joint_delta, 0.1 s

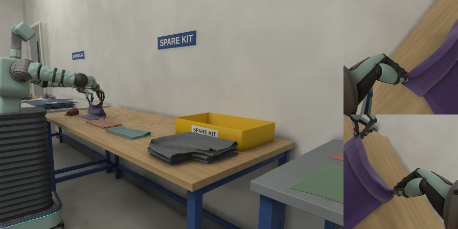R joints 76 37 -68 90 61 -63 67, 588 2 141, 14 8 -99, 86 48 16, 0, tips 11 36 105, 19 43 106, 4 36 104. L joints 53 60 -51 107 56 -77 84, 569 230 117, 14 0 -99, -99 0 -14, 0, tips 13 -31 106, 19 -43 106, 5 -43 106. Torso joints 252. Base. Camera -74 -1925 349, 56 81 -16, 82 -57 0

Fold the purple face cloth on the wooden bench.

R522476497435548504457500t505526487i498481491m501495497 L522484495452526506466500t502474489i497515493m500508495 B500500500
